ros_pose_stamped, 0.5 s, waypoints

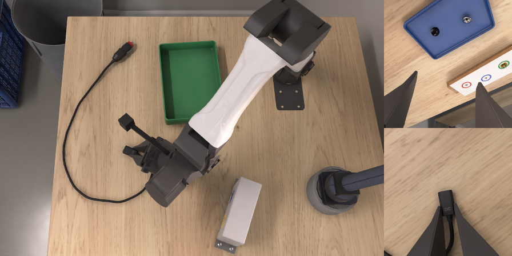R 431 -98 16, 48 -24 -85, -43 -90 2, 17. L 344 299 109, 33 -5 -94, 68 70 21, 75. Camera 355 144 848, -6 -34 -94, -100 3 5
right_pose: {position: {x: 0.4307, y: -0.0976, z: 0.0161}, orientation: {x: 0.938, y: -0.208, z: 0.269, w: 0.069}}
right_gripper: {position: 0.0168}
left_pose: {position: {x: 0.3438, y: 0.2991, z: 0.1090}, orientation: {x: 0.385, y: 0.907, z: 0.044, w: 0.163}}
left_gripper: {position: 0.0750}

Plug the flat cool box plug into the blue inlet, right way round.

right_pose: {position: {x: 0.4130, y: -0.0890, z: 0.0509}, orientation: {x: 0.906, y: -0.321, z: 0.270, w: -0.066}}
right_gripper: {position: 0.0068}
